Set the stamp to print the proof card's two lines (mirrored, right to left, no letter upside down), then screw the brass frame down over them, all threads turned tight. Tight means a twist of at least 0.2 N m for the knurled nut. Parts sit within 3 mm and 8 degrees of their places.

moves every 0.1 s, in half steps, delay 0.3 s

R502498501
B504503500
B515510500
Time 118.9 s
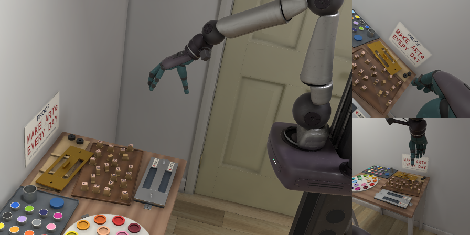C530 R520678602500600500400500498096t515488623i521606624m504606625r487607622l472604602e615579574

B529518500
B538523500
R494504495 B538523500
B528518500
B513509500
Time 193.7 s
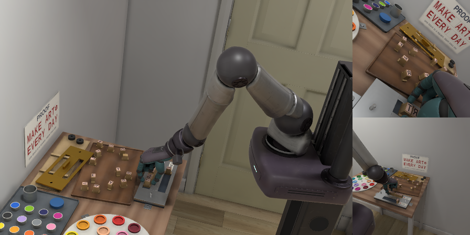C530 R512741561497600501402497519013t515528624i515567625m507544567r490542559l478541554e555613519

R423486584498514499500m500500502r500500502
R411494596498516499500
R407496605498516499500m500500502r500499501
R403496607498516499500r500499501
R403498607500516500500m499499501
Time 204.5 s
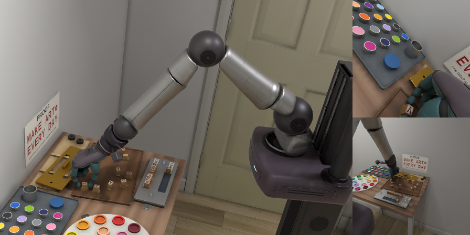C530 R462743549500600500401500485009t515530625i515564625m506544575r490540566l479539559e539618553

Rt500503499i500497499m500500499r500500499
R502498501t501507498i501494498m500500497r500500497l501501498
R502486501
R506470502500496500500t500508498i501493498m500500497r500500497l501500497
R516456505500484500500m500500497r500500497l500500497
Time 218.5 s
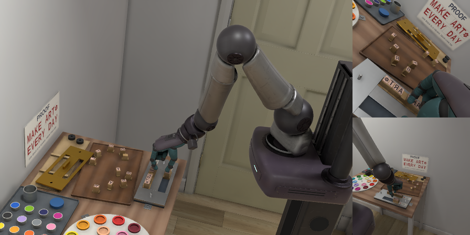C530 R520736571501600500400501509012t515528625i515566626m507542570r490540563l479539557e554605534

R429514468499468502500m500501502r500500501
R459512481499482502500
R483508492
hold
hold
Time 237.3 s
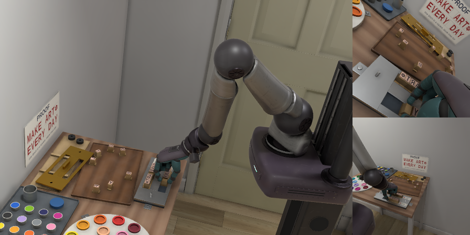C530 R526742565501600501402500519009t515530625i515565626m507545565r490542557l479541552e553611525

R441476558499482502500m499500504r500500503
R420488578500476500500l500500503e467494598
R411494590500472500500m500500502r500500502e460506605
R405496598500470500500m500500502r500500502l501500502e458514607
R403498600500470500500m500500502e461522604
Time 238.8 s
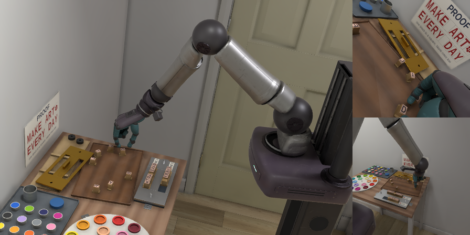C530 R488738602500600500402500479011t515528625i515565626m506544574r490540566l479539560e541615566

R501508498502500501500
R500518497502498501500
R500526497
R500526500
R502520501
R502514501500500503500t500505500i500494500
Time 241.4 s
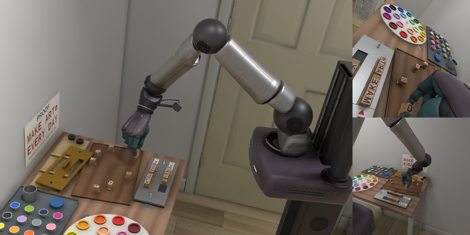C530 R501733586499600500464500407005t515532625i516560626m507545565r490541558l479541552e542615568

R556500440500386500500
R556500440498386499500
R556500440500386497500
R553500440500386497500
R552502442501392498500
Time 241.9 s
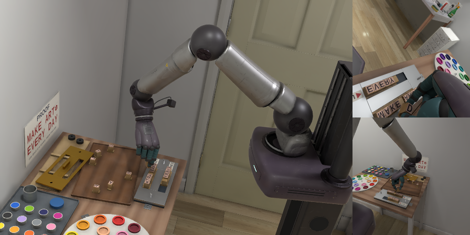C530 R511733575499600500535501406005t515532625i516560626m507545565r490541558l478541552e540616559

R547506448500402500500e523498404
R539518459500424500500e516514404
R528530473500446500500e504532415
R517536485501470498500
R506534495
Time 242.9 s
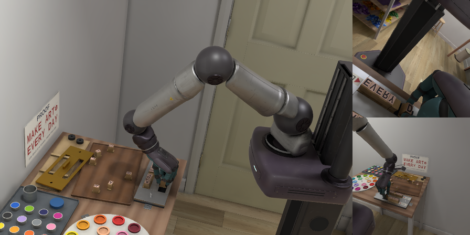C530 R525740560500600500598500481005t515532625i516560626m507545565r490541558l478541552e543620532

R507504513
R507506513
R504508511
R502510507
R502508504
R503506502
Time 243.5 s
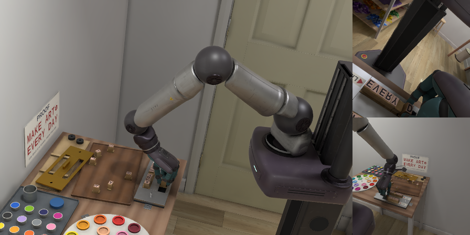C530 R526741561500600500598500481005t515532625i516560626m507545565r490541558l478541552e543621532

R503504502
hold
R502502501
hold
hold
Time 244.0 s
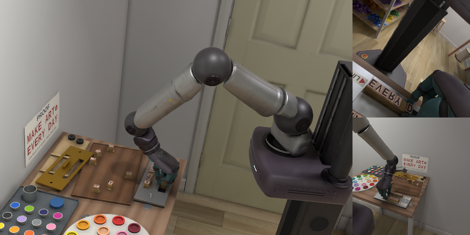C530 R526743562500600500598500481005t515532624i516560626m507545565r490541558l478541552e542622533

R502500501t500504499i500497499
R502498501t500499500i500499500
R502496501t500498500i500502500
R502494501t500496500i499504500
R500486503t500496500i499505500
R499478502500504500500t500498500m500500501r500500501l500499501
R486466499500518500500i500502500m500500502r500498503l500498503
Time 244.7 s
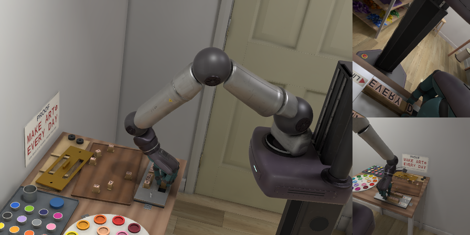C530 R526743562500600500598500481007t515530625i515561626m507545565r490541558l478541552e542622533

R470460497500536500500m500497505r500499506l501497503
R443466492500562500500m500498505l501499505
R423476489500586500500m500499504
R408488485500604500500r500500502
R401494485499612502500m500500502r500500502l500500502
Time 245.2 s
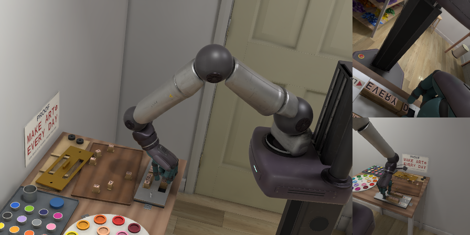C530 R524738561500600500596500473012t515527625i515566626m507543567r490540561l478539555e543619534

R397498484499616502500
R397498484499618502500m499501502r500500501
R395500483499618502500
R399502483499614502500
R413506486499602502500m500501501
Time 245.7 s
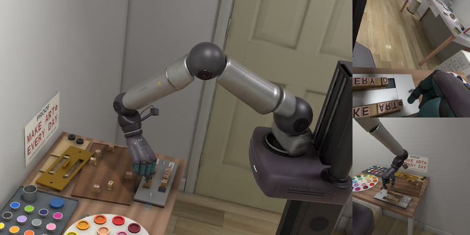C530 R506735558500600501557501418012t515527625i515566626m507542572r490540565l479539559e538623542

R429512488499584502500
R452514494499556502500
R472514497499532502500
R490510500
R499504502500506503500
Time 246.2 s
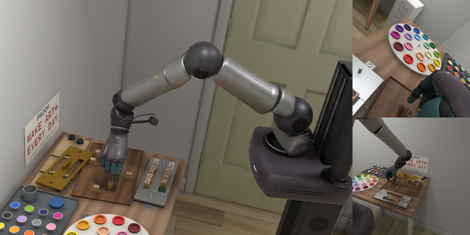C530 R486736555501600500486501401012t515527625i515566626m506543574r490540566l478539559e537624545

hold
hold
hold
R502510497500498500500
R502518497
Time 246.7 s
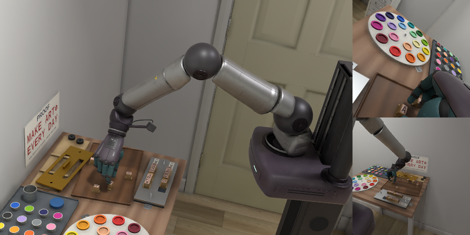C530 R483738554500600500472500404013t515527625i515566626m506544574r490540566l478539559e537624545

R502526497
R501526498
R503520500
R502514501t500506500i500494500
R502508501
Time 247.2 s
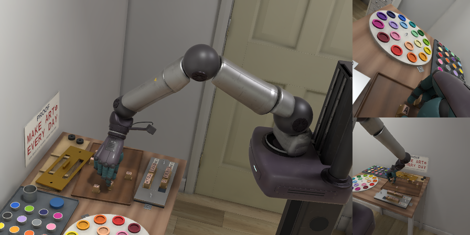C530 R483740554500600500472500404013t515527625i515566626m506544574r490540566l478539559e536626545

Rt500506500i501493500
Rt500501500i500497500
Rt500505498i501494498m500500499
Rt501508497i501492497m500500497r500500497l501500497
R502496501
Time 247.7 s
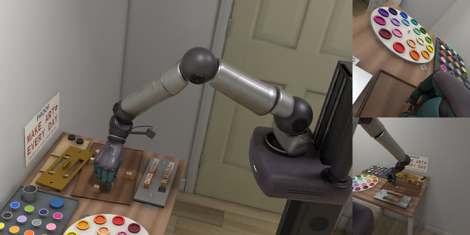C530 R483744554500600500472500404006t515532625i515561626m506544574r490540566l478539559e535628545

R502484501t501509498i501492498m500500497r500500497
R506468502500504500500m500500497r500500497l501500497
R519452502500516500500m500500497
R536442505500536500500m500500497r500500497
R562450507499562502500m500500497l500501498
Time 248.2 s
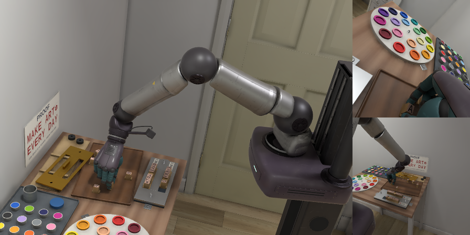C530 R483744554500600500472500404005t515532624i516560626m506544571r490540563l479539557e535628545

R584466509499586502500
R603482511500602500500m500500497r500501498
R611494512498610499500
R617498514500614497500r500501499l500501499e570440458
R617502514500616497500e565460434
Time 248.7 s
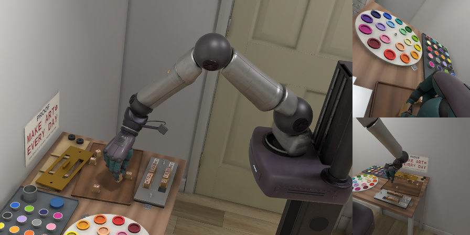C530 R489735554499600500452500412005t515533624i515560626m506544567r490540559l479540553e544614543

R615504515501612498500r500502499e564478410
R606508513501602498500e557498400
R581520512501580498500
R556530510501556498500
R530536508502532501500
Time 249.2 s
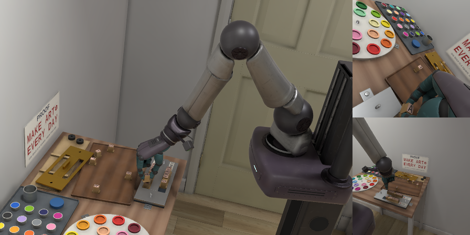C530 R511733556500600499404499472005t515533624i515560626m506544565r490541558l479541552e557602533

R514534505
R506522502
hold
R502502501500500500500
hold
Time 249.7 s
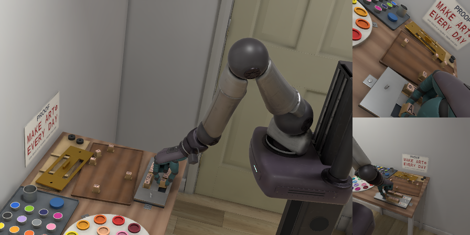C530 R524739558500600500402500519005t515533624i515560626m506544564r490543557l479541552e560608519

hold
R502502504500502503500
R502504507
R504508508
R504508505
R504510505
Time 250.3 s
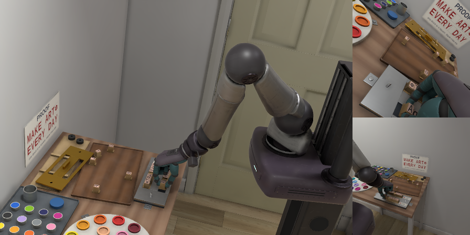C530 R524741558499600500402499520005t515533624i515560626m506544564r490543557l479541552e559610517

R502508504
R502506504
R500504503
hold
R502502501
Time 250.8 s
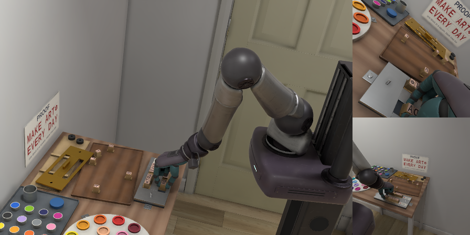C530 R525743559499600501402499520005t515533624i515560626m506544564r490543557l479541552e557613516

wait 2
R502500501t501504499i501496499
R502498501t501500500i500499500
Rt500498500i500502500
R502496501t500496500i499504500
R502486501t500495500i499506500m500500502r500499502l500500502
R500476503t500497500r500498503l500500503
R494464508502496501500t500500499i500502500m500499507r500498504l500499503
R481458515500490500500t500501500i500499499r500497504l501498503
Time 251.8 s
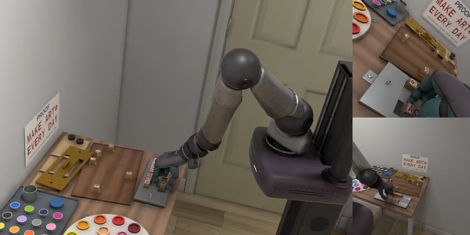C530 R525743559499600501402499520008t515530625i515562626m506544564r490543557l479541552e557614516

R453464532500478500500i500499499m500501504r500498503l501498503
R425474548500466500500m500500502r500500502l501499503e468474594
R402486566500456500500m500500502r500500502l500500502e449492612
R387492575500450500500e442506622
R381496580500446500500m500500502r500501502l500500501e442516622
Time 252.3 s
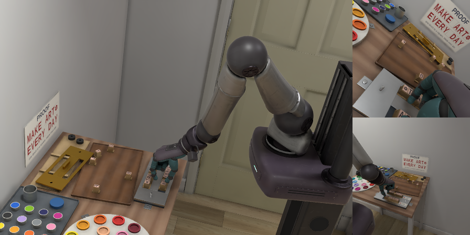C530 R522736560499600501401499515012t515528624i515566625m506543571r491539563l479539557e560606523

R380496582500446500500e442530612
R380498582500444500500e443544597
R380498582500444500500e443558585
R382500581501444498500e440574575
R386502579501446498500
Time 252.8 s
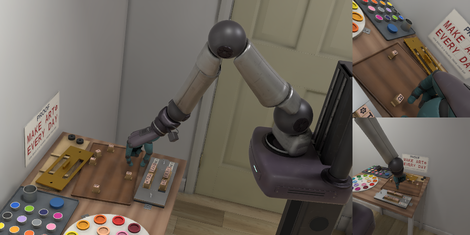C530 R499735574499600500402499482012t515528625i515566625m507543574r491540566l479539559e549607546

R400508567501452498500
R419514554500462500500
R448516535500474500500
R470514520
R488508509
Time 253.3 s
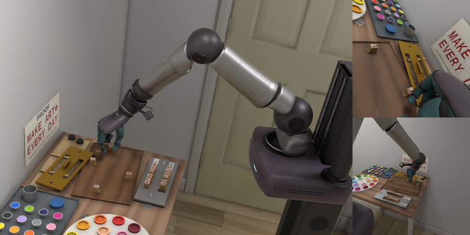C530 R475735590500600500416500446012t515528625i515566625m507543574r491540566l479539559e537621561

hold
hold
hold
R500508497500498500500
R498518496499496502500
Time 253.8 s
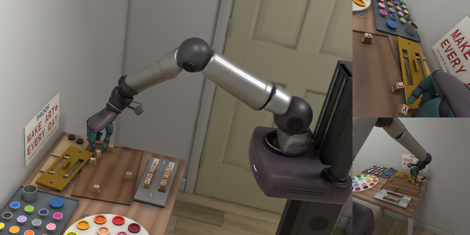C530 R468738595500600500422500437012t515528625i515566625m507543574r491540566l479539559e533630567

R498526496
R501526498
R503520500
R502512501t500506500i501495500
R502508501
Rt500506500i500495500
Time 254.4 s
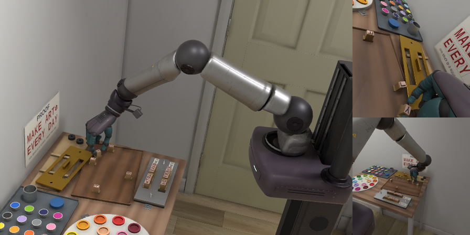C530 R467742595500600500424500436012t515528625i515566625m507543574r491540566l479539559e532632568

Rt500501500i500499500
Rt500505498i500496498m500500499r499500499
Rt500508497i501493497m500500497r500500497l500501498
R501496498i501493498r500500497l501500497
R501484498t501507498m500500497r500500497l501500497
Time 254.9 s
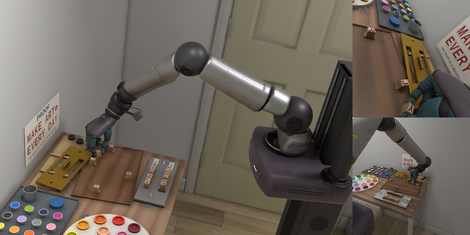C530 R467744595499600500423499436005t515533625i515562626m507543574r491540566l479539559e532634568

R505468496500496500500m500500497r500500497l501500498
R519452489500482500500m500500497r500500497l500500498
R535442477500462500500m500500497r500500497l500500498
R559452459500434500500
R581466444501410498500m500500497r500501498l500501499
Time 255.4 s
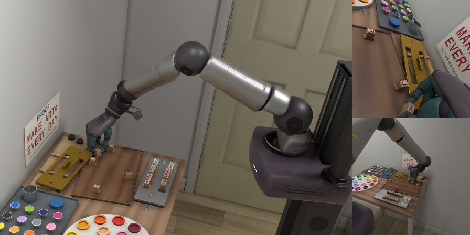C530 R467742594500600500424499435004t515534624i516562625m507543570r490540562l479539556e532633568

R597484433501392498500
R604492426500384500500
R608498424498378499500m500501498r499501499l500501499
R610498423498376499500
R611498421500376497500
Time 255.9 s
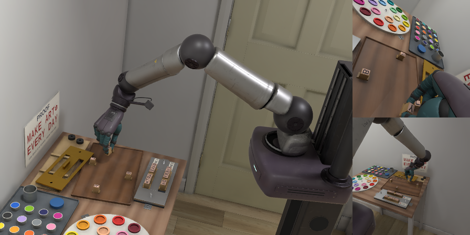C530 R479734586499600501460500408004t515534624i516561625m507544566r491541558l479540553e535626565

R611498421500376497500e517478425
R612500422500376497500
R610500426500378497500
R605502429501384498500
R595506435501392498500
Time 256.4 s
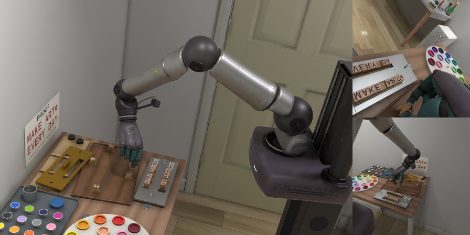C530 R498733572499600500535501406004t515534624i516561625m507545564r490541558l478541552e536623553

R576520447501414498500
R554532463501440498500e517508438
R530536480500466500500e502524454
R515534494e496530466
R506522499
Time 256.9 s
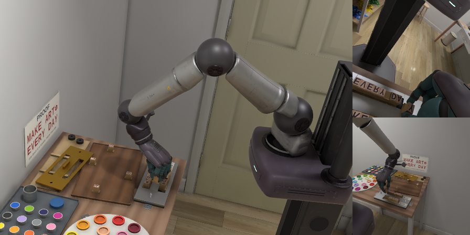C530 R519734557499600500592501461004t515534624i516562625m507545564r490541558l478541552e544617535

hold
hold
hold
R503500510500500497500
R505502516501500496500
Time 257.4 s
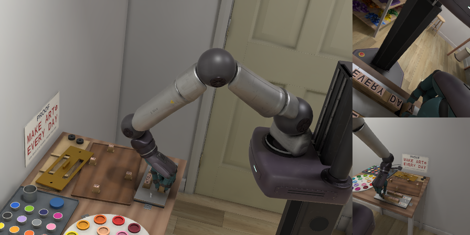C530 R524740554500600500598500481004t515534624i516561625m507545564r490541558l478541552e544621529

R504504518
R503506512
R501508506
R502508501
R502508501
R502508501
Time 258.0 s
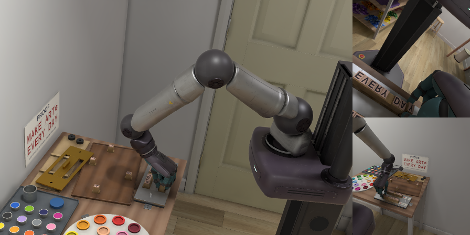C530 R524741556502600501598499481004t515534624i516561625m507545564r490541558l478541552e543622530

hold
hold
hold
R502500501t500503499i500496499
R502498501t500499500i500499500
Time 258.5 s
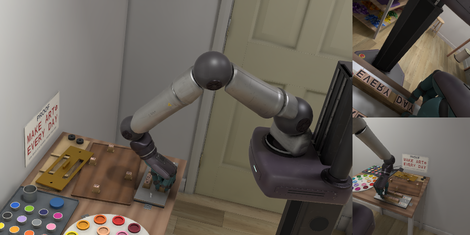C530 R524743556502600501598499481004t515534624i516561625m507545564r490541558l478541552e542623530

R502496501t500498500i500502500
R502494501t500497500i500504500
R502486501i500503500
R498474503498504499500t500497500i500501500m500500502r500500502l500500501
R477460507497516500500m500501504r500500503l501498503
R452452514497530500500t500493500i499505500m499500505r500500504l501497503
R413460521498554503500t500486500i499513500m499500504r500500502l501498503
